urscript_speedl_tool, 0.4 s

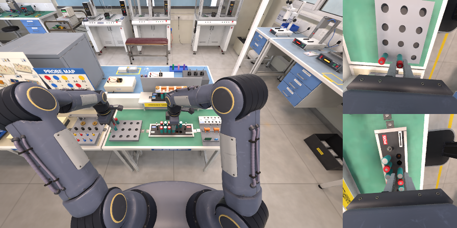R 15 608 418, 0 100 0, 0 0 -100, 25. L -354 623 435, 0 100 0, 0 0 -100, 17. Base. Head 0 50. Camera 697, 0 77 64, 100 0 0

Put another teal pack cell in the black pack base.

speedl(in_tool([0.137, -0.046, -0.090, 0.00, -0.84, 0.00]), a=5) # right
rq_move(181) # right
speedl(in_tool([0.025, 0.004, -0.172, 0.00, 0.00, 0.00]), a=5) # left
rq_move(255) # left
set_base([0.000, 0.000, 0.000])
set_head([0.00, 0.00])
